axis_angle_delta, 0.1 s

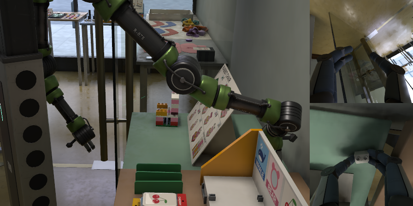R 536 -568 777, 0 0 -100, -41 -91 0, 25, tips 0 -20 144, 12 22 147, -12 22 146. L 242 269 578, 43 46 -78, -19 89 42, 41, tips 0 29 145, 12 -28 147, -12 -28 147. Base. Camera -406 -1196 1436, 54 75 -37, 81 -58 2

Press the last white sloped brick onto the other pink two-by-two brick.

right position: -0.1 -0.1 1.5; rotation: -0.11 -0.56 0.82 1.8; gripper: 1.0; thumb: 0.0 3.2 -1.7; index: 0.0 -2.8 -1.2; middle: 0.0 -2.7 -1.2
left position: 0.0 0.0 0.0; gripper: 4.1; thumb: 0.0 0.0 0.0; index: 0.0 -0.1 0.0; middle: 0.0 -0.1 0.0
base: 0.0 0.0 0.0
